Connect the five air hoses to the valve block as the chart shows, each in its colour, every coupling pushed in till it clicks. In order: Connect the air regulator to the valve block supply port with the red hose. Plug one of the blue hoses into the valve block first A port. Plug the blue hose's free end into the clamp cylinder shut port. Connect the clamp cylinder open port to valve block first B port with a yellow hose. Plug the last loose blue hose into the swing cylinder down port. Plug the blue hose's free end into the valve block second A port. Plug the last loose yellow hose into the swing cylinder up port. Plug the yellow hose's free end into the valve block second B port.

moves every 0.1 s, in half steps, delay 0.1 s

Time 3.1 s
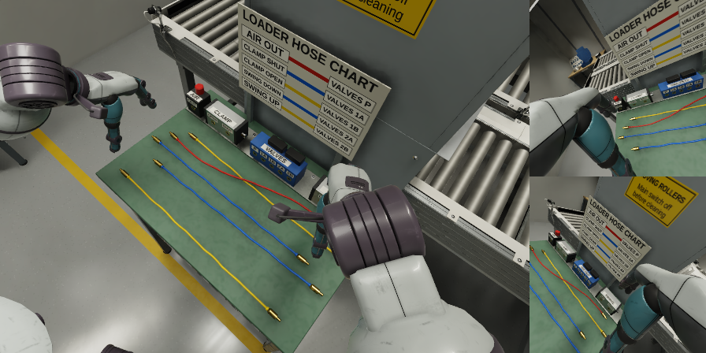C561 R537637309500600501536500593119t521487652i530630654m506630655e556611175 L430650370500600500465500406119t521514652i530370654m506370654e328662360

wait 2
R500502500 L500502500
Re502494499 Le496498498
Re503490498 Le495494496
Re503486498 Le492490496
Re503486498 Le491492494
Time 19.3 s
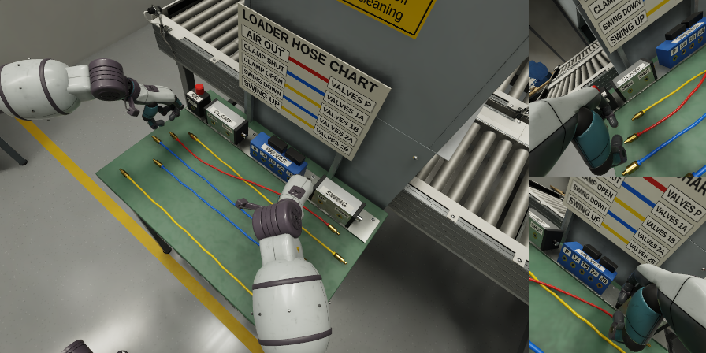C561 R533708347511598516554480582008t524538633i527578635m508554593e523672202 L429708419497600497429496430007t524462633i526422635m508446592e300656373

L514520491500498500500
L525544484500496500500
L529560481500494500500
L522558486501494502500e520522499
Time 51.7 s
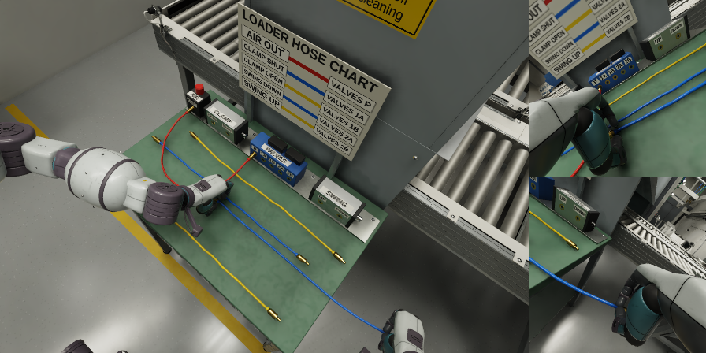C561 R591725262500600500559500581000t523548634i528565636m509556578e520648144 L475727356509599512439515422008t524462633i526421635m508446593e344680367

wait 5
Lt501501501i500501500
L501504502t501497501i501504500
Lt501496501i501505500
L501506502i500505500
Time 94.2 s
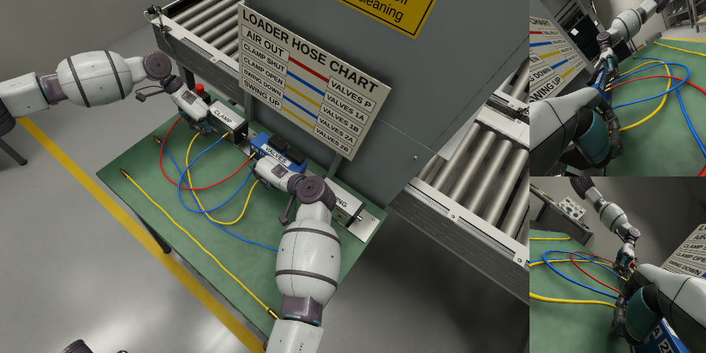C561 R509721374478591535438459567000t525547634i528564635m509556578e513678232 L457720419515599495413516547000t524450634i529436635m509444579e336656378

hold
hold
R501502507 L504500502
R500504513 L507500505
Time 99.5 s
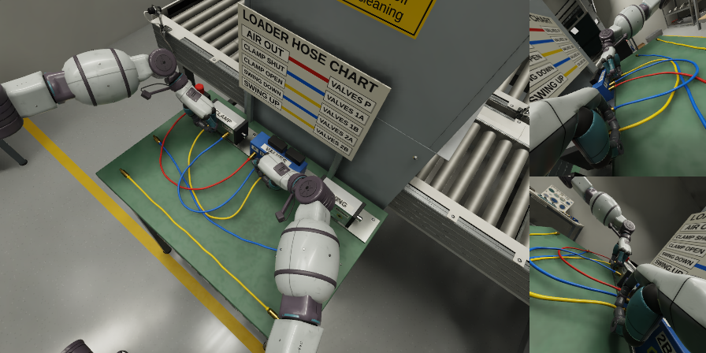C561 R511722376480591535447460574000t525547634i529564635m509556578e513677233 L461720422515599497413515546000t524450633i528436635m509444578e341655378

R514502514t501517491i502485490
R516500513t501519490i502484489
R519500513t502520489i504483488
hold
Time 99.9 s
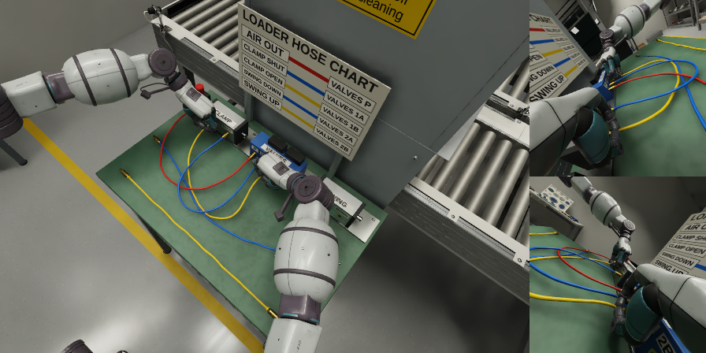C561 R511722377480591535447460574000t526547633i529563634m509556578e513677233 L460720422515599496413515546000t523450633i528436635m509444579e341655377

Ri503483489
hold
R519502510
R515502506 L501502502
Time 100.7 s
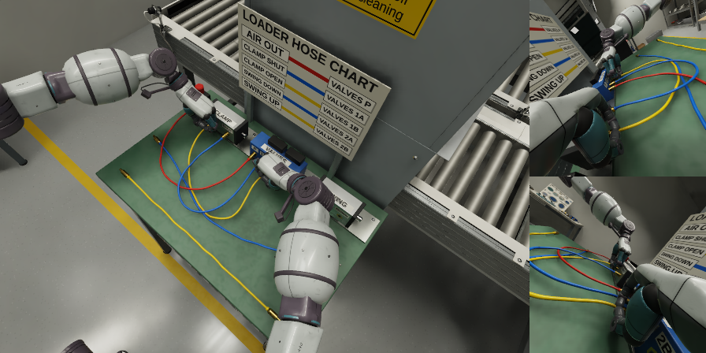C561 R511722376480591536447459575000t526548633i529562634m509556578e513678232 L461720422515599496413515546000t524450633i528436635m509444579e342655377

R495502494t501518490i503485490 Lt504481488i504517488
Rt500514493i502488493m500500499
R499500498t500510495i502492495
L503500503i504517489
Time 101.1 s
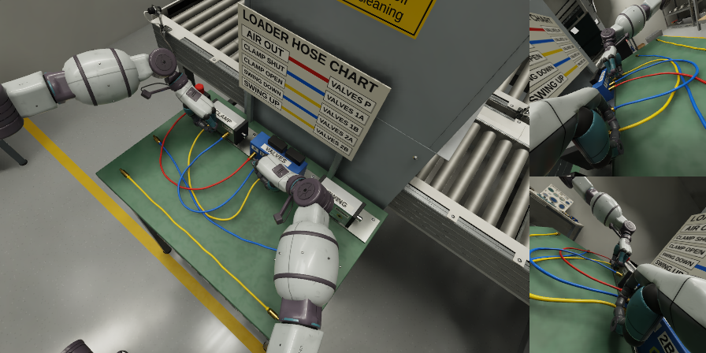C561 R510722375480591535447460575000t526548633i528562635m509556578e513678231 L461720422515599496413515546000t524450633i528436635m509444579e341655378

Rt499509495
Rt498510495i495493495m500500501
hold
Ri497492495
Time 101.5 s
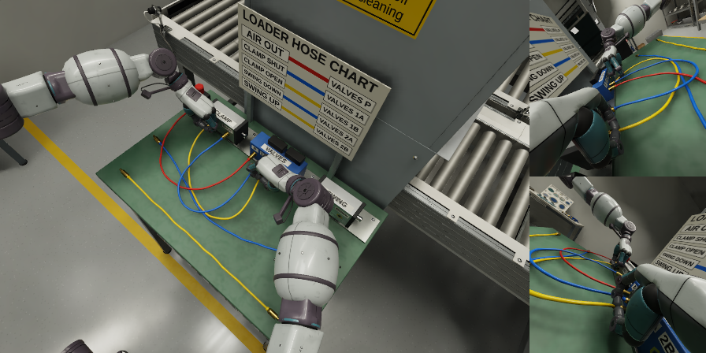C561 R510722375480591535447460575000t526547633i533562635m509556578e513678230 L461720422515599496413515546000t524450633i528436635m509444579e341655377

hold
hold
hold
hold
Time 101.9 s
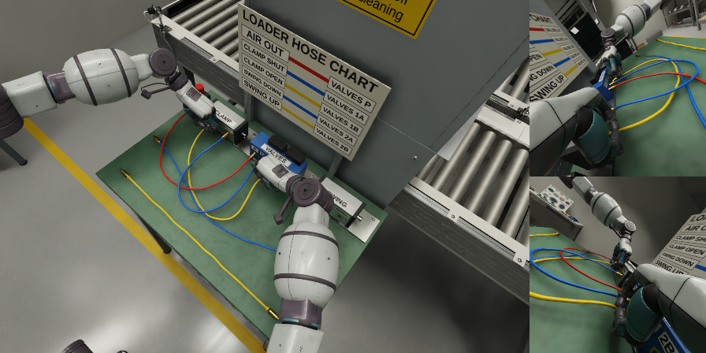C561 R510722375480591535447460575000t524547634i529564635m509556578e513678231 L461720422515599496413515546000t524450633i528436635m509444579e341655377

R499498498
R497496497
hold
hold
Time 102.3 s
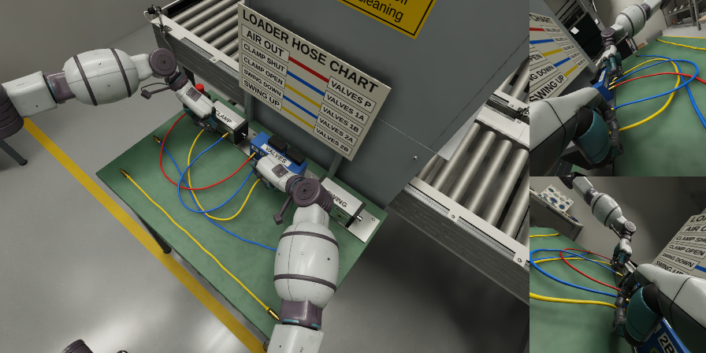C561 R510722375480591535447460575000t524547634i529564635m509556578e514678230 L461720422515599496413515546000t524450633i528436635m509444579e341655377

hold
R501498502505496496500
R503496500508494494500
R503498500506496495500
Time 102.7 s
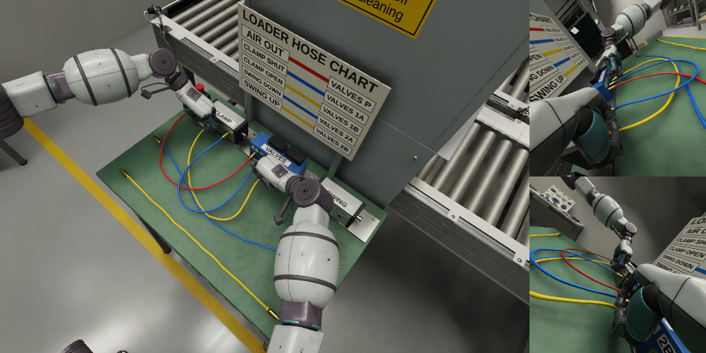C561 R510721374481591537445459573000t524547634i529564635m509556578e514678230 L461720422515599496413515546000t524450633i528436635m509444579e341655377

hold
hold
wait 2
R501502504
R501500507 L501500504
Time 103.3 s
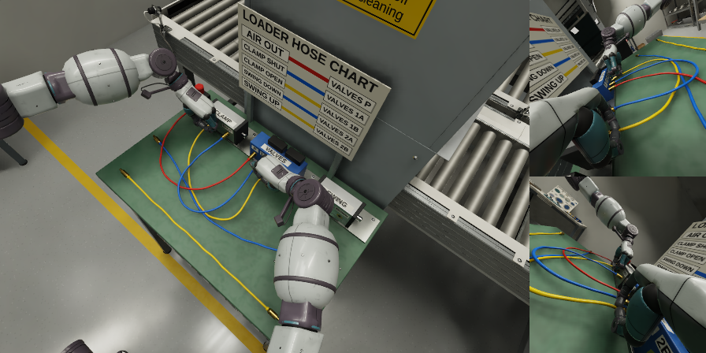C561 R510721374482591538443459571000t524547634i529564635m509556578e514679229 L461720422515599496413515546000t524450633i528436635m509444579e341655377

R502500509
R505500506
R505502506
R505500506
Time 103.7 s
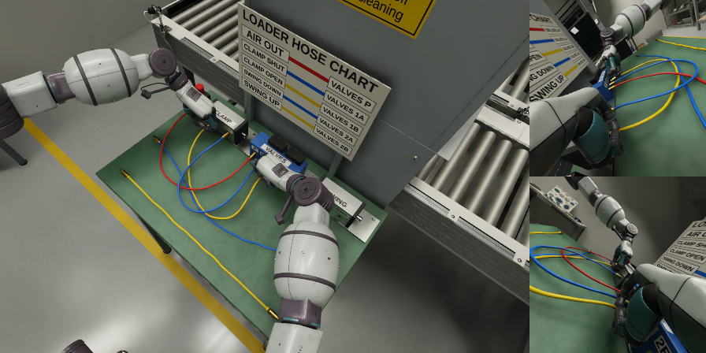C561 R511721376482591538443459571000t524547634i529564635m509556578e513678231 L461720422515599496413515546000t524450633i528436635m509444579e341655377

R504500507
R506498508t502512494i501489493e502492509
Rt502514493i501487492e502492509
R506498508t502516492i502486491
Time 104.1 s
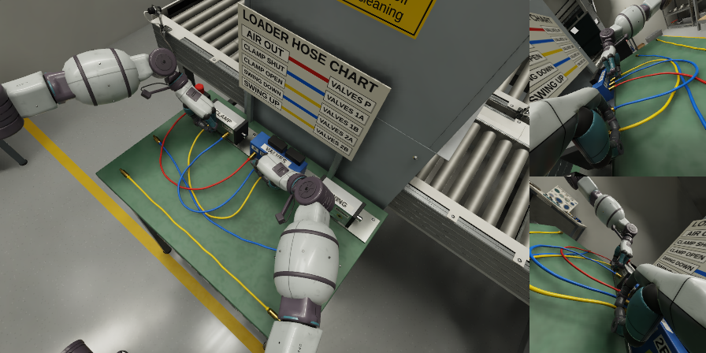C561 R511721376482591538443459571000t524547634i529563635m509556578e513678232 L461720422515599496413515546000t524450633i528436635m509444579e342655377

Rt502518490i502484489 L503500503
Rt503520489i503483488
Ri504482487
Rt503520488
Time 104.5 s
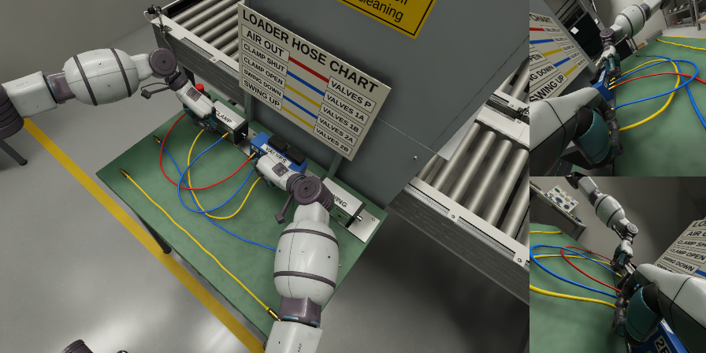C561 R511721376482591538443459571000t524547634i528563635m509556578e513678232 L461720422515599496413515546000t524450633i528436635m509444579e342655377

R508498506
R507500502
R503500495
R498500491
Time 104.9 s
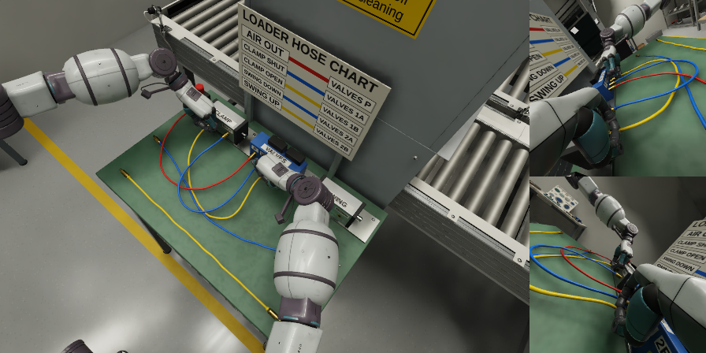C561 R511721376482591538443459571000t524547633i528563635m509556578e513678231 L461720422515599496413515546000t524450633i528436635m509444579e342655377

R494500490t504519490i504484489
R492502491t503515493i503487492m500500499
R495502494t502511495i502491495
R497502497t502510495
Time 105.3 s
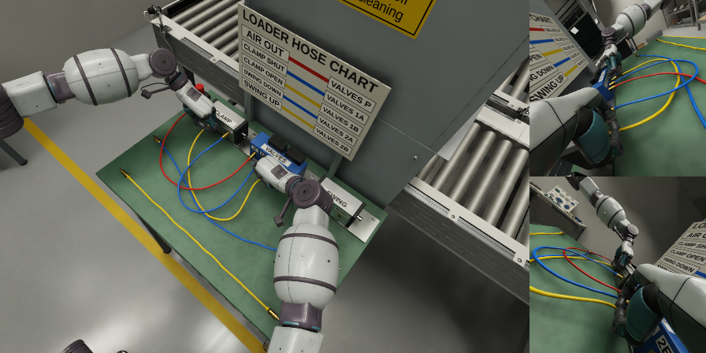C561 R510721374482591538443459571000t523547634i528563635m509556578e514679229 L461720422515599496413515546000t524450633i528436635m509444579e341655377

R499500498
Rm500500501
hold
hold
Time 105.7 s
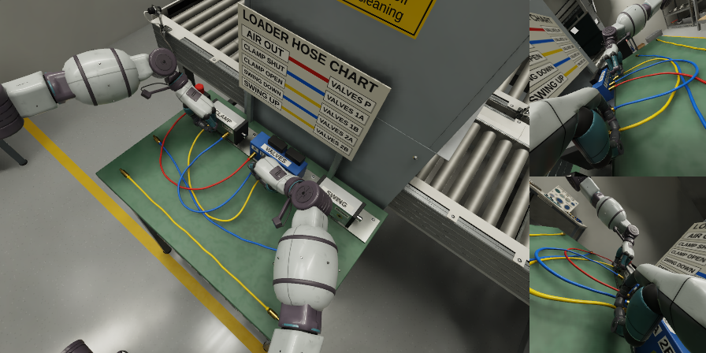C561 R509721373482591538443459571000t524547634i530563636m509556578e514679228 L461720422515599496413515546000t524450633i528436635m509444579e341655377

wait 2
R507502505498500501500
R511502509497500503500
R509500511
R508500509
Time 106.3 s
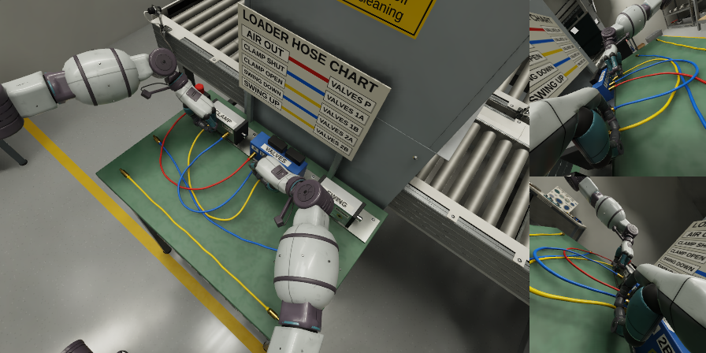C561 R510721374481591537444459572000t524547634i530563636m509556578e513678230 L461720422515599496413515546000t524450633i528436635m509444579e341655377

R506500508
R505500506
R505500506
R505500506
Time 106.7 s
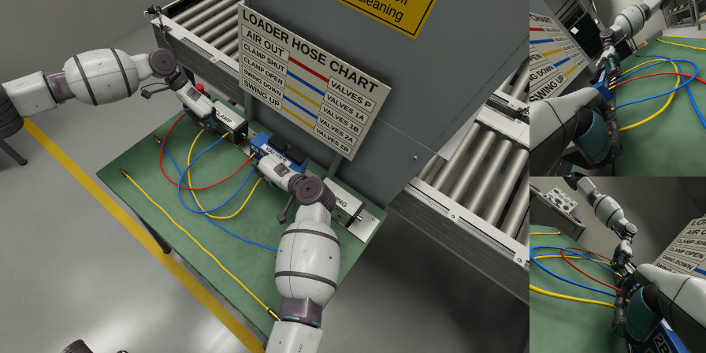C561 R512721376481591537444459572000t524547634i530563636m509556578e513678232 L461720422515599496413515546000t524450633i528436635m509444579e341655377

R505500506
R505500506t501512494i500490493
Rt502513493i501488492
Rt502515492i501487491
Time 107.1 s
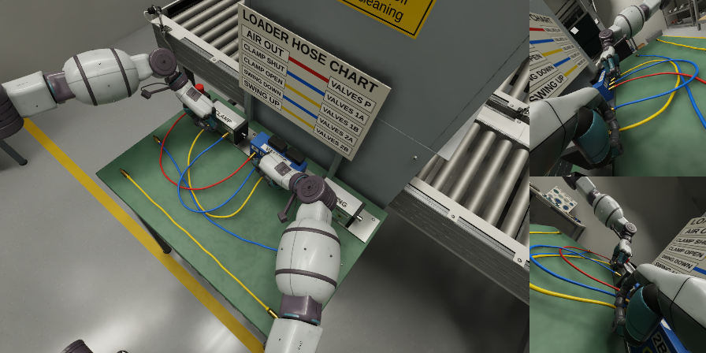C561 R512721376481591537444459572000t524547634i530563636m509556578e512678233 L461720422515599496413515546000t524450633i528436635m509444579e341655377

Rt502517490i502485489
Rt504519489i504484488
R505500503t504521488i504482487
R505500509
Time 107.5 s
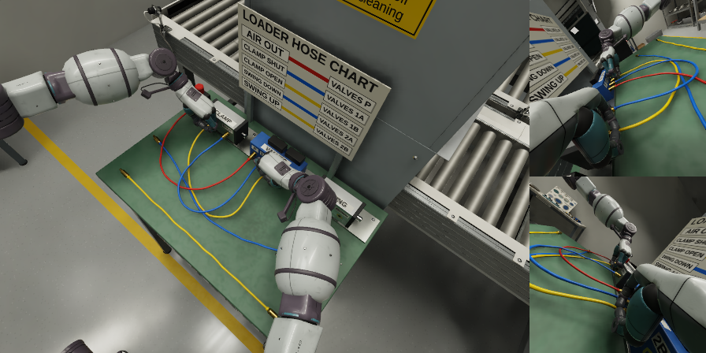C561 R512721377481591537444459572000t524547634i528563635m509556578e512678233 L461720422515599496413515546000t524450633i528436635m509444579e341655377

R506500516e497492515
R511500519e497490518
R515498518e496492519
R516500518e494492521
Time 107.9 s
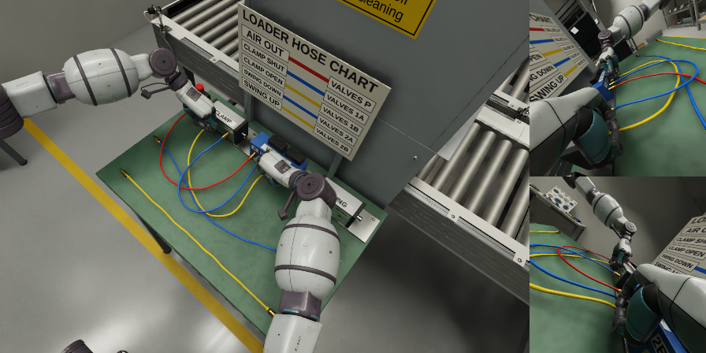C561 R512721379481591537444459572000t524547634i528563635m509556578e512677236 L461720422515599496413515546000t524450633i528436635m509444579e342655377

R516500518
R517500517t503521488
hold
hold
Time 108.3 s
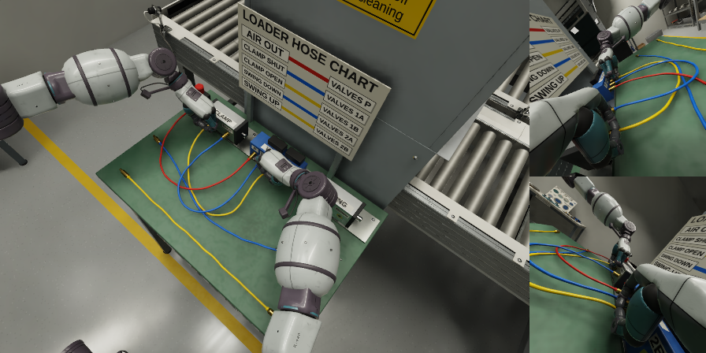C561 R513721379481591537444459572000t524546634i529562635m509556578e511677237 L461719422515599496413515546000t524450633i528436635m509444579e342655377

R511500509
R504500502
R503500500
R502502499
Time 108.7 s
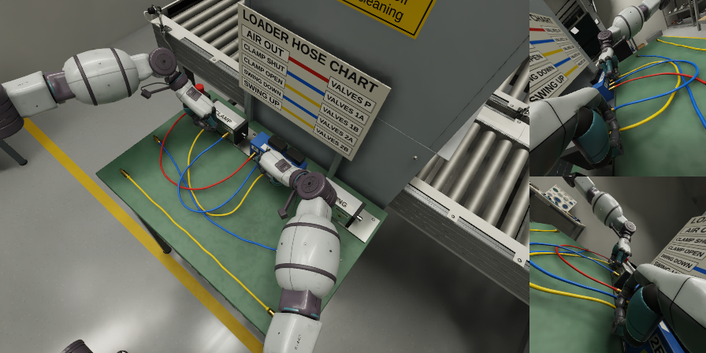C561 R513721379481591537444459572000t524546634i529562635m509556578e512677236 L461719422515599496413515546000t524450633i528436635m509444579e342655377

R500502497
hold
Rt503519489i503484489
Rt504521488i504483488
hold
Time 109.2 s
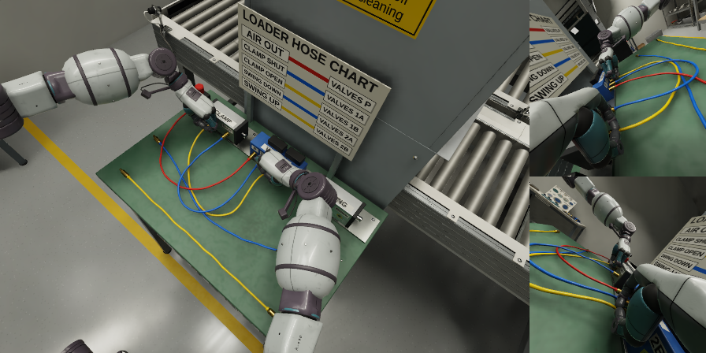C561 R513721379481591537444459572000t524547634i528562635m509556578e512677235 L461720422515599496413515546000t524450633i528437635m509444579e341655378

hold
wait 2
Rt503519489i503486490m500499501 Lt503483490i503514491m500500501
Rt502508494i501497495m500499506 Lt502494495i501503496m500500502
Rt501495500i499511500m500501509 Lt501508500i499490500m500500507
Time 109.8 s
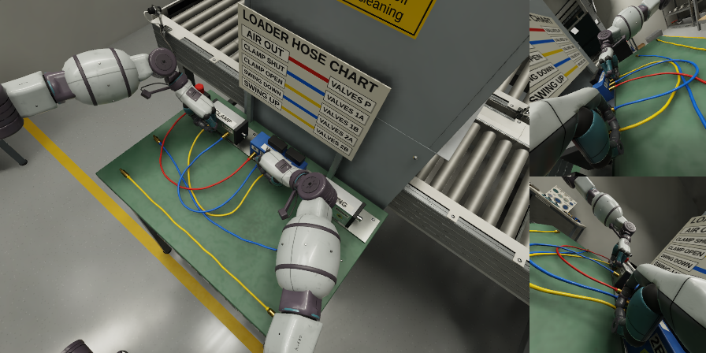C561 R513721379481591537444459572000t523547634i528562635m509556578e512677235 L461720422515599496413515546000t524450633i528437635m509444579e341655377

Rt501490501i498515501m500499511 L504500505t501512502i498485501m500501508
Rt502489501i498515501m500499509 L504500505t501512501i498485501m500501508
Rt501493500i499508501 Lt500507500i499492501m500500507
Rt500498499 Lt500502499i500498500m500500507
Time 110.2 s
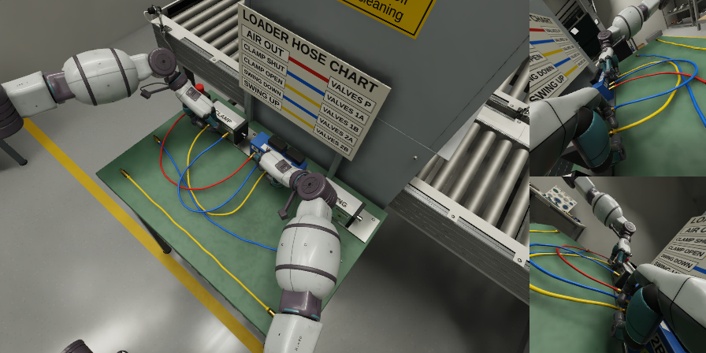C561 R513721378481591537444459572004t524541634i527575635m509555589e512677235 L460720422515599497413515547003t524459634i527425635m509446585e341655377

Rt500501499i500499500 Li500501500m500499508
Lm500498509
Lt500499500i500501500m500497508
Lm500495507
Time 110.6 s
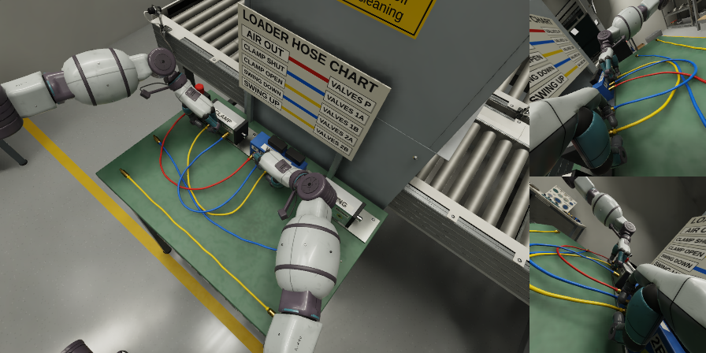C561 R512721378481591537444459572009t524537633i526579635m509554593e512677235 L460720422516599497413515547008t524463633i526421635m508448593e341655377

Lm500495504
L508500504497498503500
L508500504
hold
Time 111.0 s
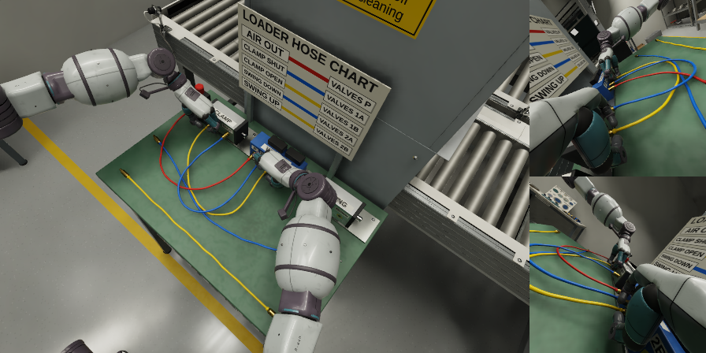C561 R512721378481591537444459572009t524538633i526579635m509554593e512677235 L460720422516599497413516547008t524462634i526421635m508446597e341655377

Lm500498502
R504504502 Lm501498501
Lm501498500
hold
Lm500498500
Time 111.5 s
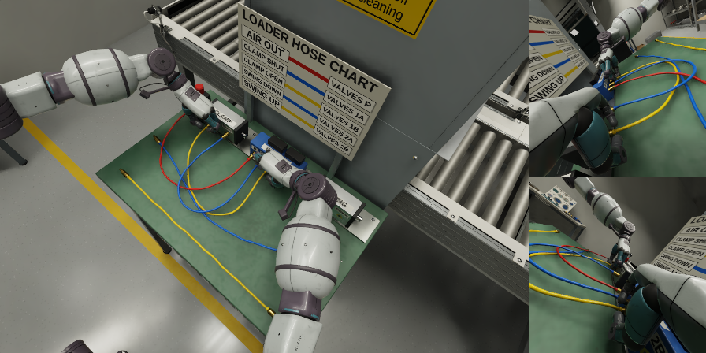C561 R513721378481591537444459572009t524538633i526579635m509554593e512677235 L460720422516599497413516547008t524462634i526421635m508446596e341655377

Lm500498500
R503500500 L507496505m500498500
R504484492 L503476503m501498500
R506464482m499500500 L497452500497496503500
R504442473498504501500 L492436496498484501500m501499500e459464511
R502432465496510501500e534464450 L484436493497470503500
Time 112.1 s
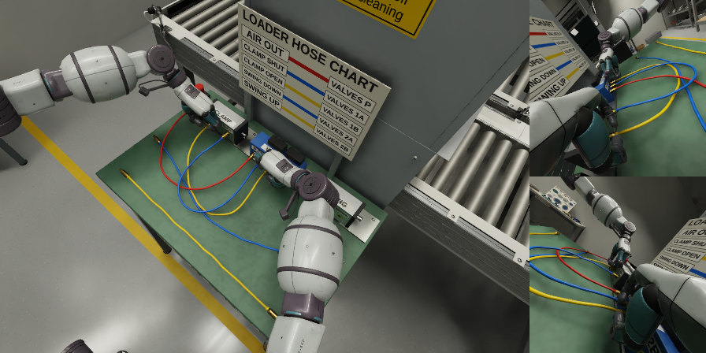C561 R514718377481591537444459572009t524538633i526579635m509554593e514676233 L460715422516599496413516547009t524462634i526421635m509444593e339654378

R507440449492518499500e541456431 L473450489497464503500m499502499
R515452437487526500500 L467460489497462500500
R521476432486530502500 L461476488497462500500
R525484437486530502500 L461482491497462500500
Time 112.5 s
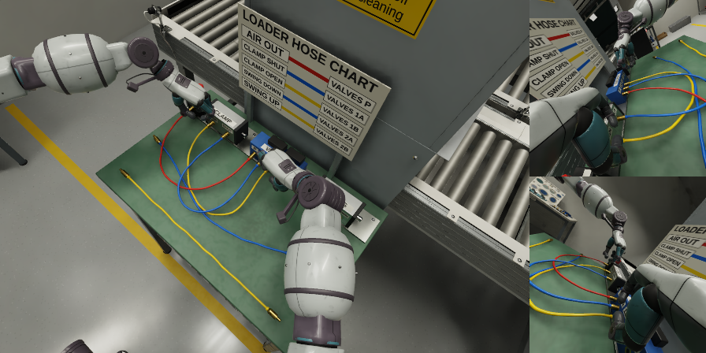C561 R515706368485593534452463579008t524538633i526579635m508554593e522667219 L456704421515599499405515527008t524462634i526421635m509444593e324645380

R525490440484528500500 L461488494498462501500
R526490444484528500500 L461494494500462500500
R526492444484530500500 L461492494500462500500
R525496442484530500500e516462447 L461496494497462500500
